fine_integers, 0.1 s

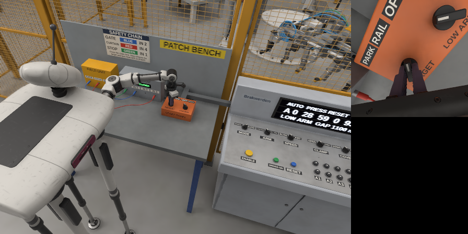R 745 -295 993, 0 0 -100, -70 -72 0, 12. Base. Camera -373 -622 1994, 69 18 -70, 29 -96 4
74532,-29529,99320,-29113,11796,-32,1191,0,0,0

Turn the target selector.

74533,-29519,99321,-29041,11974,-31,0,-1,-2,-2
